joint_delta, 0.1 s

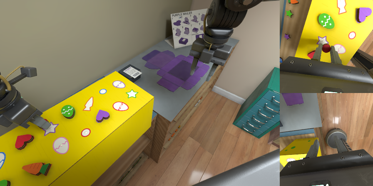R joints 142 48 -130 120 -75 28 28, 436 -364 349, 0 0 -100, -81 -59 0, 50. L joints 127 34 -110 133 -64 15 -40, 424 188 315, 12 -12 -99, -76 -65 -1, 27. Torso joints 759. Base. Head -18 47. Camera 126 -24 674, 65 -21 -73, -31 -95 0

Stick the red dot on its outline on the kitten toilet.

L476412549497532508431496 B500500500
